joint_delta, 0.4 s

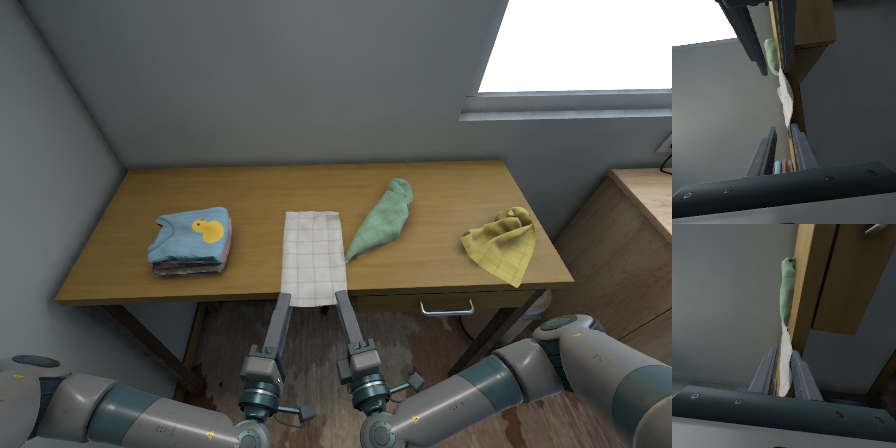R joints 37 26 -114 116 -62 -96 11, 466 -33 852, 98 20 -3, -3 0 -100, 28. L joints 35 33 -111 119 -65 -93 13, 466 87 853, 98 -18 -3, -4 0 -100, 28. Torso joints 765. Base. Head -3 49. Camera 132 -4 1488, 66 -3 -75, -5 -100 0

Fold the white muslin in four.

R508500503488511509511484 L506499507487510513510484 B500500500
